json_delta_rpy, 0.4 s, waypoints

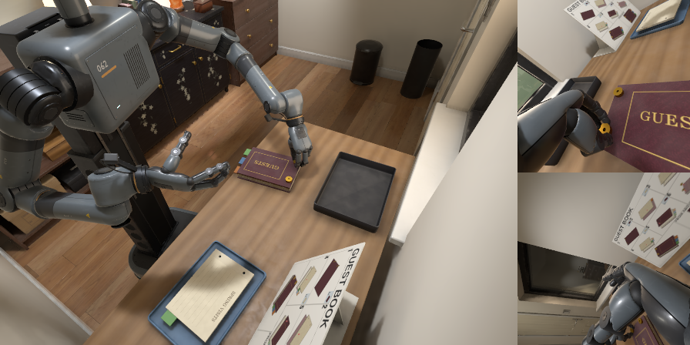R 430 -171 364, 41 89 21, 87 -31 -38, 96, tips 17 -13 122, 29 106 123, 6 107 125, -18 107 121. L 586 167 47, -3 1 -100, -64 77 2, 14, tips 16 -32 123, 25 -63 125, 6 -62 124, -13 -41 58. Camera 712 -590 812, -23 64 -73, 95 29 -5

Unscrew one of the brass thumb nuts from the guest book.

{"right": {"position": {"x": -0.8, "y": -0.2, "z": 0.1}, "rotation": {"roll": 0.0, "pitch": 0.0, "yaw": -0.1}}, "left": {"position": {"x": -0.2, "y": -4.4, "z": 1.6}, "rotation": {"roll": -0.1, "pitch": 0.4, "yaw": 42.8}, "grip": 0.00, "thumb": {"thumb_x": 4.0, "thumb_y": -23.9, "thumb_z": -9.0}, "index": {"index_x": -1.0, "index_y": 15.0, "index_z": -5.0}, "middle": {"middle_x": 0.0, "middle_y": 12.0, "middle_z": -5.0}, "ring": {"ring_x": 0.0, "ring_y": -1.0, "ring_z": -1.0}}}
